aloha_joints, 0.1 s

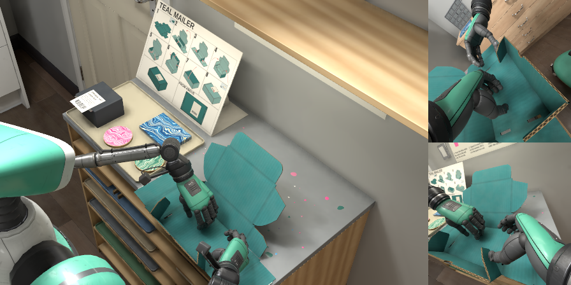R joints 4 40 -22 114 53 -32 39, 468 -88 874, 10 76 -64, 99 -3 12, 61, tips 17 10 124, 21 86 125, 4 86 126, -12 86 122, -27 88 109. L joints 46 24 -46 83 73 -74 -58, 494 35 838, 6 -1 -100, 3 100 0, 36, tips 15 -22 124, 21 -72 125, 4 -72 125, -12 -73 122, -28 -75 109. Torso joints 284. Base. Camera -104 -717 2083, 47 53 -70, 75 -66 1
[0.795, 0.427, -0.811, 1.443, 1.273, -1.286, -1.005, 0.37, 0.015, -0.022, 0.124, 0.021, -0.072, 0.125, 0.004, -0.072, 0.125, -0.012, -0.073, 0.122, -0.028, -0.075, 0.109, 0.067, 0.692, -0.376, 1.985, 0.927, -0.564, 0.675, 0.63, 0.017, 0.010, 0.124, 0.021, 0.086, 0.125, 0.004, 0.086, 0.126, -0.012, 0.086, 0.122, -0.027, 0.088, 0.109, 0.284, 0.000, 0.000, 0.000]

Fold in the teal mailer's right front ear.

[0.785, 0.423, -0.813, 1.423, 1.276, -1.274, -1.025, 0.38, 0.015, -0.022, 0.125, 0.022, -0.074, 0.126, 0.004, -0.072, 0.125, -0.012, -0.073, 0.121, -0.028, -0.075, 0.109, 0.059, 0.804, -0.351, 1.957, 1.118, -0.507, 0.575, 0.65, 0.017, 0.008, 0.124, 0.021, 0.085, 0.126, 0.004, 0.086, 0.126, -0.012, 0.086, 0.122, -0.027, 0.088, 0.110, 0.284, 0.000, 0.000, 0.000]
